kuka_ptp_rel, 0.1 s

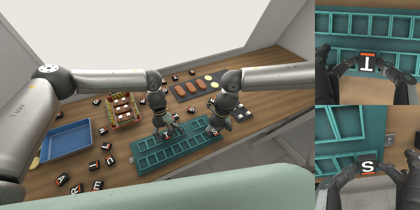R joints 105 58 -130 125 -73 -3 -131, 354 -336 37, -15 -11 -98, 26 -96 7, 33, tips 0 -26 144, 23 78 145, 0 25 146, -23 78 145. L joints 83 6 -101 93 -69 13 101, 369 -87 37, -35 -17 -92, -26 96 -8, 32, tips 0 25 144, 23 -78 145, 0 -25 147, -23 -78 145. Torso joints 772. Base. Camera 128 -12 639, 58 -8 -81, -13 -99 0

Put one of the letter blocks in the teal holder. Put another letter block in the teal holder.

R: PTP_REL {A1 0.25, A2 0.12, A3 0.11, A4 0.19, A5 -0.25, A6 0.18, A7 0.08}
R: GRIP(43.7)
R: SET_thumb({thumb_x 0.0, thumb_y -4.4, thumb_z 0.0})
R: SET_index({index_x 0.0, index_y 8.4, index_z -4.2})
R: SET_middle({middle_x 0.0, middle_y 5.2, middle_z 0.0})
R: SET_ring({ring_x 0.0, ring_y 7.5, ring_z -3.6})
L: PTP_REL {A1 0.51, A2 0.18, A3 0.62, A4 0.60, A5 -0.52, A6 0.34, A7 0.50}
L: GRIP(44.2)
L: SET_thumb({thumb_x 0.0, thumb_y 5.4, thumb_z -0.1})
L: SET_index({index_x 0.0, index_y -8.3, index_z -4.1})
L: SET_middle({middle_x 0.0, middle_y -5.1, middle_z -0.1})
L: SET_ring({ring_x 0.0, ring_y -8.3, ring_z -4.1})
